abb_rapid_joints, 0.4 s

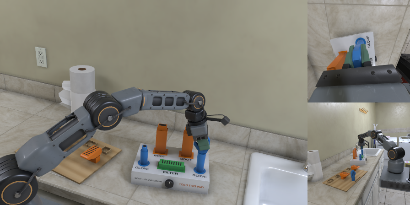R joints 39 51 50 -14 63 43, 546 -442 184, 8 -34 -94, -98 -22 0, 15. Torso joints 574. Base. Camera -450 -578 809, 85 30 -42, 36 -93 6
MoveAbsJ [38.7,51.4,49.9,-14.1,63.1,43.2], vmax, fine, tool0;
g_MoveTo 15.1;
Set_torso [573.9];
Set_base [0.0,0.0,0.0];

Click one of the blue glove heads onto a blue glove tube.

MoveAbsJ [38.8,51.4,50.0,-13.9,63.2,43.1], vmax, fine, tool0;
g_MoveTo 40.8;
